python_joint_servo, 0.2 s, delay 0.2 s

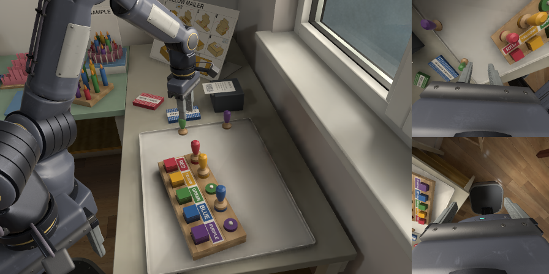R joints -58 35 -19 92 -4 68 43, 373 57 251, 0 0 -100, 0 -100 0, 110. L joints 19 14 -69 105 15 50 -78, 126 579 149, 0 0 -100, 27 -96 0, 36. Torso joints 484. Base. Camera 680 20 688, -50 59 -63, 77 64 -2
right.servo_j([-1.016, 0.607, -0.336, 1.610, -0.078, 1.187, 0.753])
right.gripper.move(0.110)
left.servo_j([0.334, 0.248, -1.208, 1.839, 0.269, 0.875, -1.354])
left.gripper.move(0.036)
torso.move(0.484)
base.move(0.000, 0.000, 0.000)

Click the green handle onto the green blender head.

right.servo_j([-1.016, 0.606, -0.336, 1.611, -0.078, 1.186, 0.752])
left.servo_j([0.771, 0.412, -1.033, 1.728, 0.520, 0.887, -1.624])
